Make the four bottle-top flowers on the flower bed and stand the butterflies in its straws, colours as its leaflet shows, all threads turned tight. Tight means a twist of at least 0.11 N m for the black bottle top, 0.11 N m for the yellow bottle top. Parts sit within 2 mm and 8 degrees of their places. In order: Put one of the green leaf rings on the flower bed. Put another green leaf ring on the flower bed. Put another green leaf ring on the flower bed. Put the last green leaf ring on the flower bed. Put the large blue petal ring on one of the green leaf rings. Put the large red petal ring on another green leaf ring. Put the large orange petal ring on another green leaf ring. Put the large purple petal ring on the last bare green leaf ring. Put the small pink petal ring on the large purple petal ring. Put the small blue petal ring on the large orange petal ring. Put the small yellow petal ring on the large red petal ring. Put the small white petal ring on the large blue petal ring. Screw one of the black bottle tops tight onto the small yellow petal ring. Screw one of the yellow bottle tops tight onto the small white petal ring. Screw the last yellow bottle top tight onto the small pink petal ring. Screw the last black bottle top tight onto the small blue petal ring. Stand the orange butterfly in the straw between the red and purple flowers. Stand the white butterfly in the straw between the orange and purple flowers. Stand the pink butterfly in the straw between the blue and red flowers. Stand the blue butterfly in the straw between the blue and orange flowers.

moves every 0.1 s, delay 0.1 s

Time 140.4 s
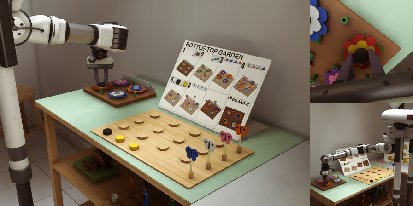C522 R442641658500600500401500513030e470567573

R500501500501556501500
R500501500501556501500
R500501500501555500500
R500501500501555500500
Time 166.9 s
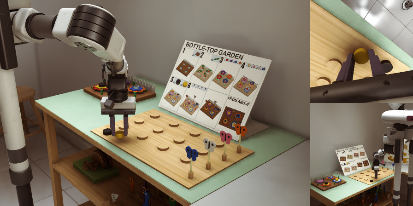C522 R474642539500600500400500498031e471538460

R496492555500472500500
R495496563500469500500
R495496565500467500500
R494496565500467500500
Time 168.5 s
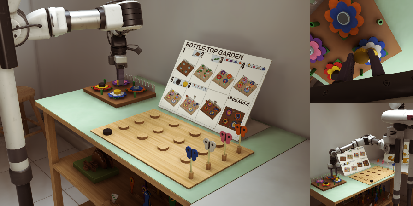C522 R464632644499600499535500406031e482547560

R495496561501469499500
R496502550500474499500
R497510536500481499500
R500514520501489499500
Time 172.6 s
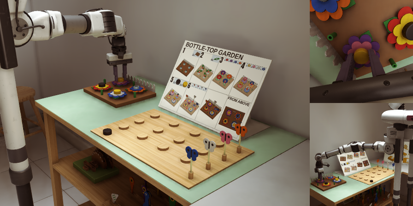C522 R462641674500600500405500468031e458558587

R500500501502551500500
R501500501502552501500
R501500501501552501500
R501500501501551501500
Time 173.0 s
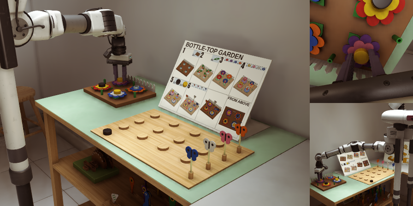C522 R461641674500600500410500543031e458557587

R501500501501551500500
R501500501501552500500
R501500501502552501500
R501500501502552501500
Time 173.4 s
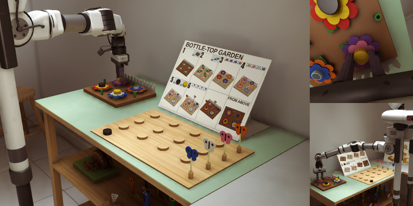C522 R461641675500600499466501594031e457557588

R501500501501551500500
R501500501501551500500
R501500501502552500500
R501500500502552500500
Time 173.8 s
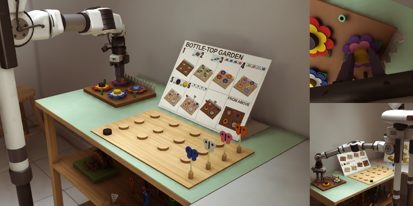C522 R461641675500600499541500591031e457556588

R501500500501548500510
R501500500500530500508
R501500500500511500500
hold
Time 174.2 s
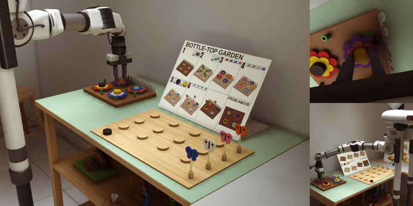C522 R462641675500600499583500555039e457556589

R500500500500496500500
R499500500500476500500
R499500500500456500500
R500500500499447499500
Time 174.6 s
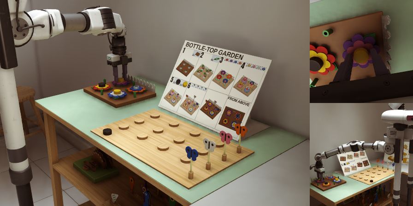C522 R462641675500600500568500573039e457556588

R500500500499445499500
R500501500499444499500
R500501500499444499500
R500500500499445500500
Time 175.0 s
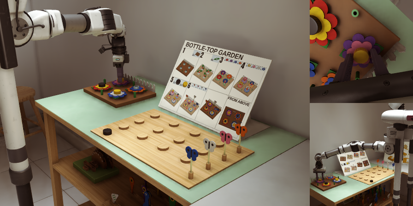C522 R462641675501600500492500600039e457556588

R500499500499445500500
R500500500499445499500
R500500500499444499500
R500500500499444499500
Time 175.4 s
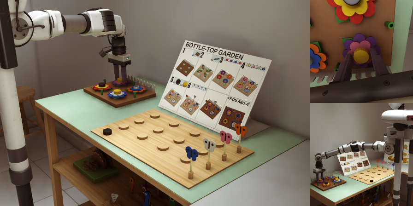C522 R462641675501600500421501561039e457557588

R501500500499445500500
R500500500499445500500
R500500500499445499500
R500500500499445499500
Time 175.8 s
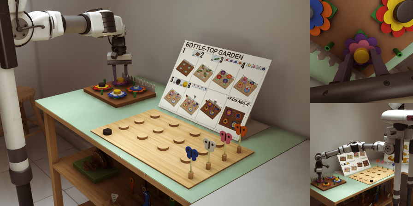C522 R462641675500600500402500483039e458558588

R500500500499445500500
R500500500499444500500
R500500500499444499500
R500500500499445499500
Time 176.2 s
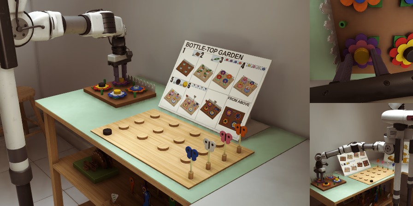C522 R462641675500600500447500415039e458558587

R500500500499445500500
R500500500499445500500
R500500500499445499500
R500500500499444499500
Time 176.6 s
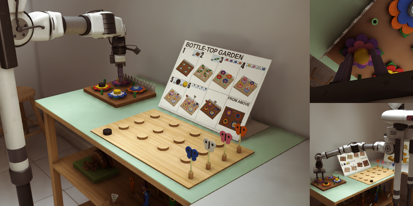C522 R462641675500600500526500404039e458559587

R500500500499448500500
R500500500499468500500
hold
R500500500500498500500
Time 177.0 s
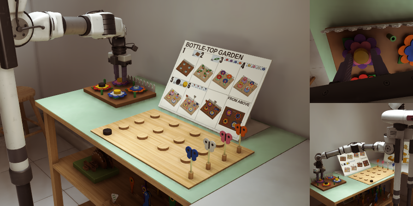C522 R462641675500600500576500435039e458559587

R500500500500500500489
hold
hold
hold
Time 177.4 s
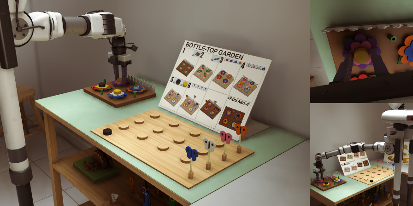C522 R462641675500600500576500436039e458559587

hold
hold
R500499500500504500500
R500500500501523500496
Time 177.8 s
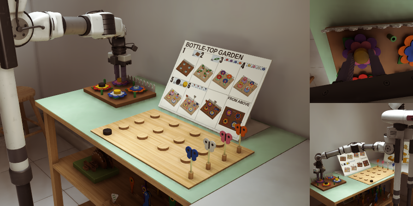C522 R462641675500600500576500435031e458559587

R500500500501544500500
R500500500501553501500
R500500500501555501500
R500500500502555501500
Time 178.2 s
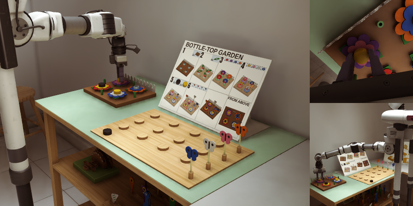C522 R462641675500600499522499402031e457559588

R500500500502555500500
R500500501502556500500
R500500501502556500500
R500500501502555500500
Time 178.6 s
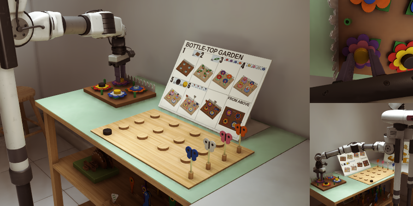C522 R462641675500600499442500418031e457559588

R500500501502555500500
R500500501502555500500
R500500501502555500500
R501500501502556500500
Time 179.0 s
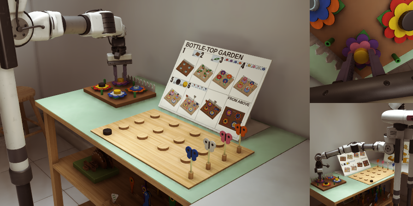C522 R461641675500600500401500487031e457558588

R501500501502556500500e500494501
R501500501501555500500
R501500501501555501500
R501499501502556501500
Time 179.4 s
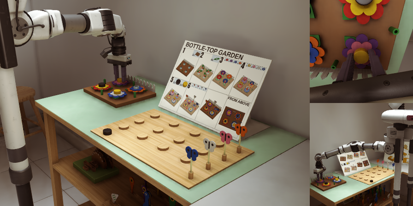C522 R461641675500600499424501565031e457557588

R501499501502556500500
R501499501501555500500
R501500501502555500500
R501499501502555500500
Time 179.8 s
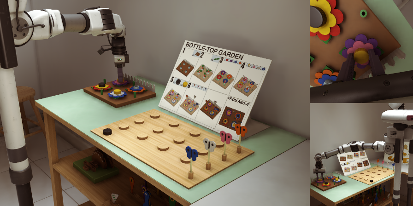C522 R461641675500600499497501600031e457556589

R501500501502556501500
R501500501502556501500
R501500500501552500500
R500500501501533500500
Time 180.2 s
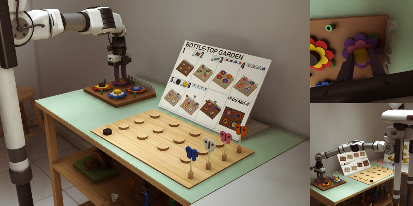C522 R462641674500600500571500570031e457556589

hold
hold
R500500500500501500500
hold
R500500500500501500510
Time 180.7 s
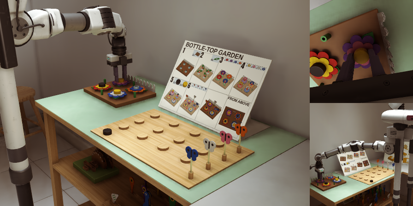C522 R462642675500600500583500555031e456555589

R500500500500501500509
hold
hold
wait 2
R500499500
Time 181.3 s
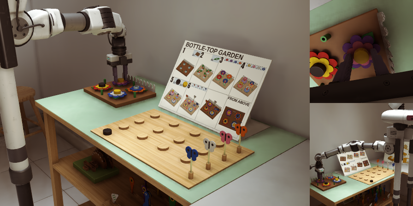C522 R462642675500600500584500555040e456555589

R500493500
R500486498500498500500
R500483488500493500500
R500484476500486500500
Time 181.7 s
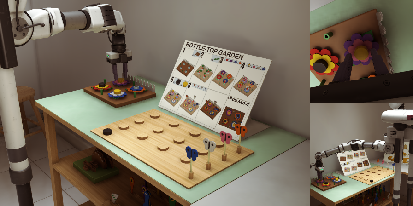C522 R461637674500600500582500557040e458553588

R501490460499477500500
R500497447499469500500
R500500439499464500500
R500500435499462500500
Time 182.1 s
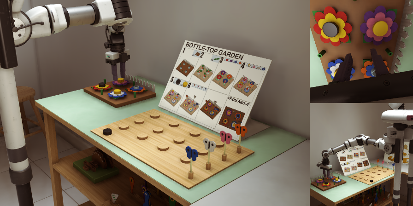C522 R462634655500600500556500583040e472544574

R500501434499461500500
R500501434498461500500
R500501434498461500500
R500501434499461500500
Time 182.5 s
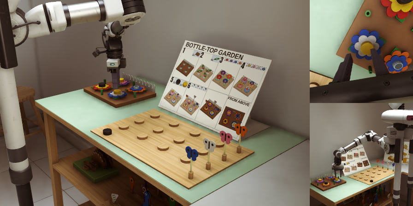C522 R462633627501600500501500600040e485537551

R499500434498461500500
R499500435498462500500
R500500435498462500500
R500501435499462501500
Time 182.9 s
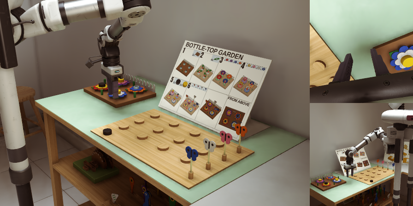C522 R461633599501600500446500584040e490530529

R500500435499462501500
R500500434498462500500e492494438
R499500436498462500500e488497435
R499501439499464500500e483501434
